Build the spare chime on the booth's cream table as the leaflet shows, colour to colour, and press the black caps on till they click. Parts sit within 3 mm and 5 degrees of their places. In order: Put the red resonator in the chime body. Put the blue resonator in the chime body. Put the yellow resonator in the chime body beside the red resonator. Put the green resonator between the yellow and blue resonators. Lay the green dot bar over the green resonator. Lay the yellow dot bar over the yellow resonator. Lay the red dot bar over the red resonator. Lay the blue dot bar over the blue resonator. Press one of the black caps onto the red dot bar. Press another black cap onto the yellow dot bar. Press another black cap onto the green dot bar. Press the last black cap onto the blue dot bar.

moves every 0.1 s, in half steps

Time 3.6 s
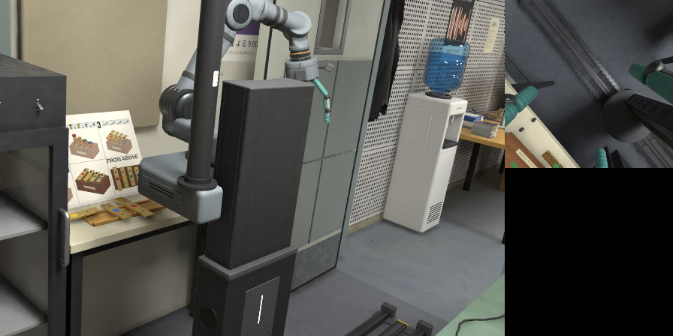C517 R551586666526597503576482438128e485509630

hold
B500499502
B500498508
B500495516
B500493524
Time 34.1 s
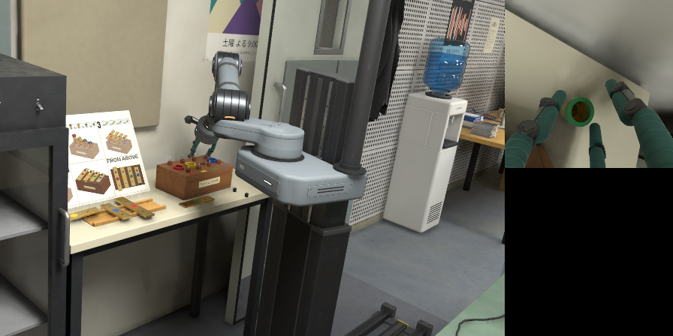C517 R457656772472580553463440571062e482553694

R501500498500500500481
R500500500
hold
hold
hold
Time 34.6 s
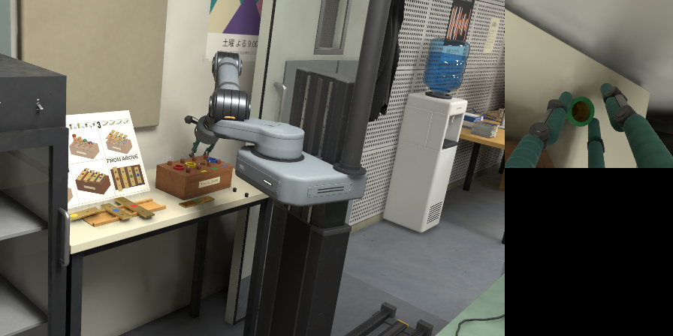C517 R457656772472580553463440571046e482553693

hold
R500496500
R500482500
R500462500
R500436500
R501418498
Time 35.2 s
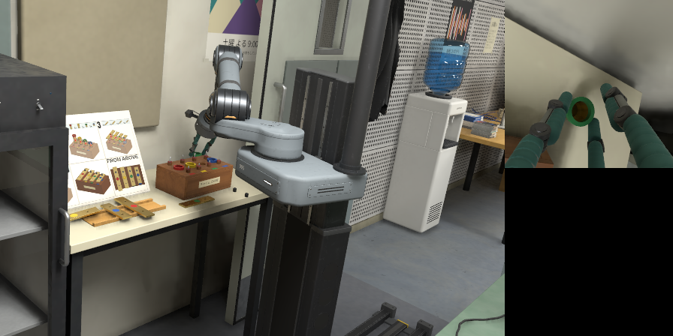C517 R457648772472580553463440571045e483546693

R502408491500502500500
R504406480
R508416460500504500500
R512430439500506500500
R514450421500508500500
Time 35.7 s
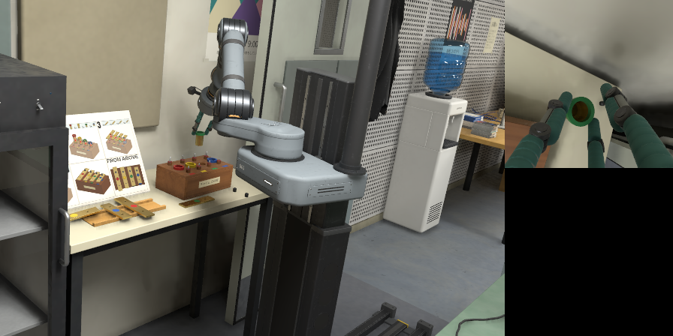C517 R459626766474580554465439571045e484524682

R516470409497510500500
R519488403497512500500
R520500402498512499500
R520504402498512499500
R517504408498510499500
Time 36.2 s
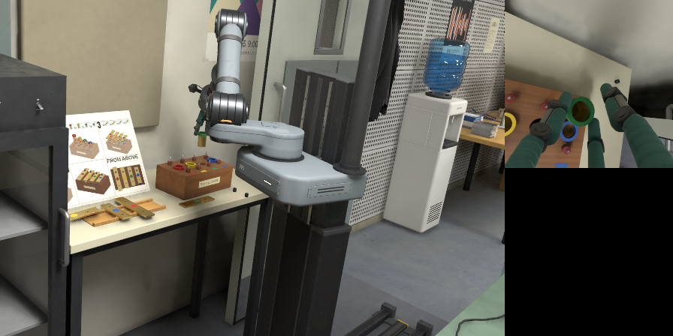C517 R464620739479580557473439575045e484519656

R513516435498508499500
R509528461
R506524484
hold
hold
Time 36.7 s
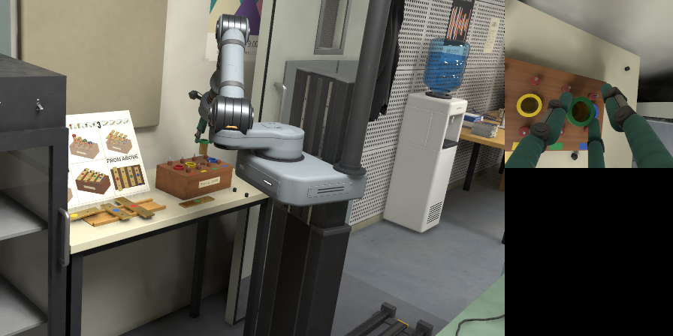C517 R467624729481580557476440576045e486522647

R498500499
hold
hold
hold
R498520499
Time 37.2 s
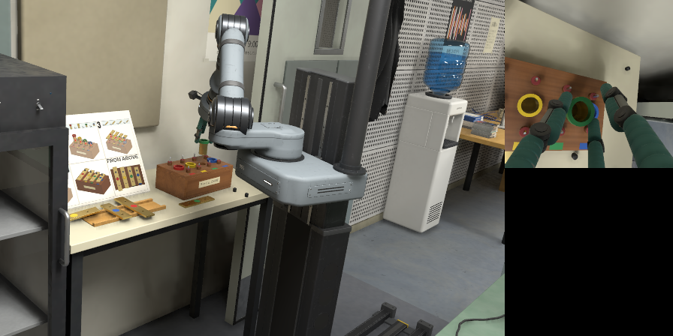C517 R466624729481580557476440576045e485522647

R498540496
R498542496
R500534497
R500526500
R500520500
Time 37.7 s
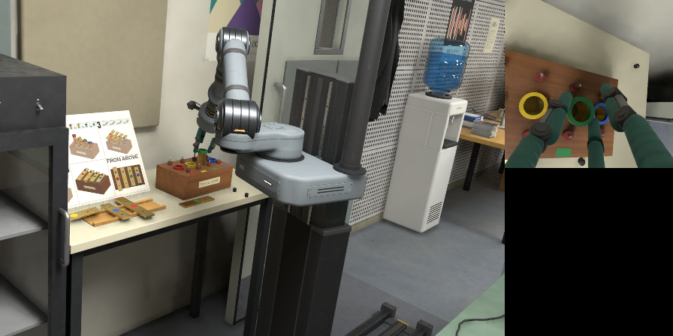C517 R466634728481580557476440576045e487532646

R500510500
hold
hold
hold
hold
R500518500
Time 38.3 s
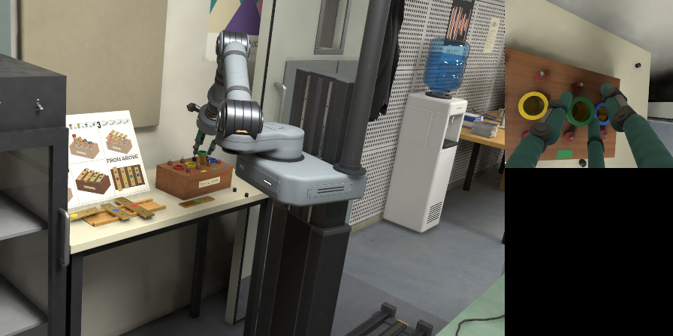C517 R466635728481580557476440576045e487533646

R500536500
R500538500
R500530500501502498513
R500516500
R500504500
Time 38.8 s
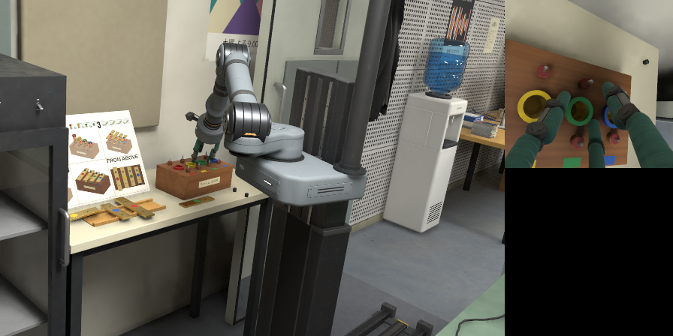C517 R466643728482580557476440576051e488542646

hold
R501498498
R502486494
R503474490
R502480491
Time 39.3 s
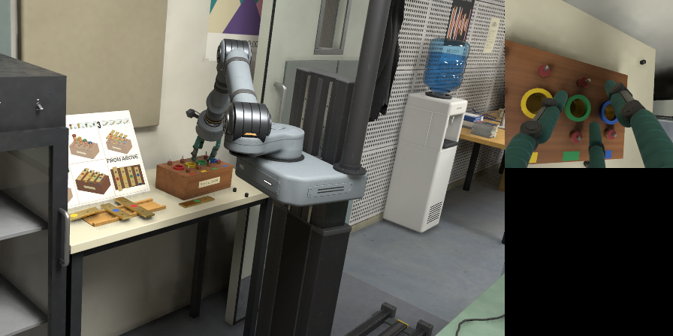C517 R466639727482580558476440576058e489539644

R501492496
R500500500
Re503506497
hold
hold
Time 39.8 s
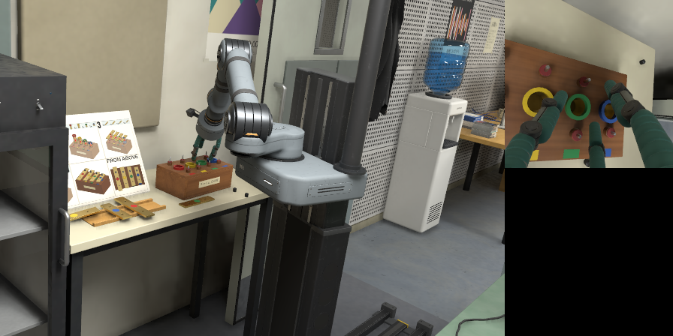C517 R466639727482580557476440576058e489539644

Re507506495
R499498502e506508492
Re508508491
R502498501502500501500
hold
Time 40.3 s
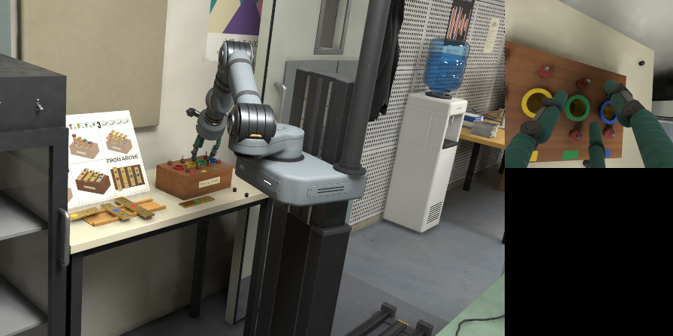C517 R466639727482580558476440576058e490540642

hold
hold
Re503502497
R500492484500506500460
R499480457504514501460e481454476
